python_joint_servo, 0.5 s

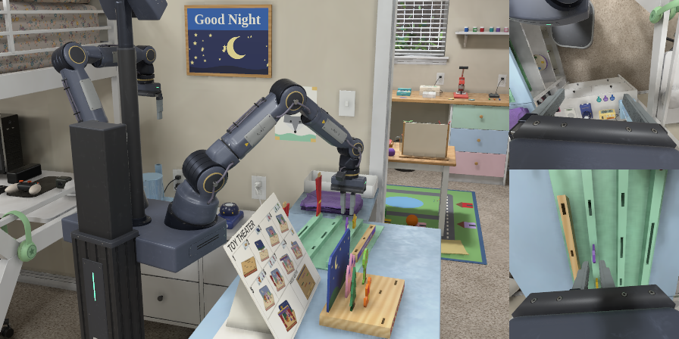R joints 25 39 -12 78 -11 53 -36, 471 -498 129, 0 0 -100, -13 99 0, 18. L joints -3 -3 5 97 -20 89 8, 351 274 411, 0 0 -100, 0 100 0, 110. Torso joints 571. Base. Camera -1258 -1175 789, 82 50 -27, 52 -86 0
right.servo_j([0.445, 0.674, -0.215, 1.356, -0.194, 0.930, -0.631])
right.gripper.move(0.018)
left.servo_j([-0.047, -0.058, 0.080, 1.691, -0.342, 1.556, 0.140])
left.gripper.move(0.110)
torso.move(0.571)
base.move(0.000, 0.000, 0.000)

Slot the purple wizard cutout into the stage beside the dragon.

right.servo_j([0.464, 0.724, -0.212, 1.360, -0.190, 0.873, -0.635])
right.gripper.move(0.019)
left.servo_j([-0.047, -0.057, 0.080, 1.690, -0.342, 1.556, 0.140])
